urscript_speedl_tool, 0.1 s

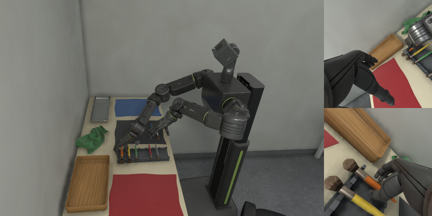R -171 1036 1130, 0 100 0, -99 0 -15, 30, tips 13 18 104, 18 61 105, 4 61 105, -11 61 102, -23 63 92. L 42 780 1003, 0 100 0, 98 0 22, 81, tips 13 10 103, 18 -89 104, 3 -90 105, -11 -90 102, -24 -88 86. Base. Camera 1069, 4 52 85, 100 -7 0

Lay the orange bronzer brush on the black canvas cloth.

speedl(in_tool([0.000, 0.000, 0.000, 0.00, 0.00, 0.00]), a=5) # right
rq_move(182) # right
set_thumb([0.001, 0.049, 0.000]) # right
set_index([0.000, -0.050, 0.000]) # right
set_middle([0.000, -0.045, 0.005]) # right
set_ring([0.004, -0.037, -0.003]) # right
set_little([0.000, -0.032, 0.000]) # right
speedl(in_tool([0.000, 0.000, 0.000, 0.00, 0.00, 0.00]), a=5) # left
rq_move(0) # left
set_thumb([0.000, 0.000, 0.000]) # left
set_index([0.000, 0.000, 0.000]) # left
set_middle([0.000, 0.000, 0.000]) # left
set_ring([0.000, 0.000, 0.000]) # left
set_little([0.000, 0.000, 0.000]) # left
set_base([0.000, 0.000, 0.00])
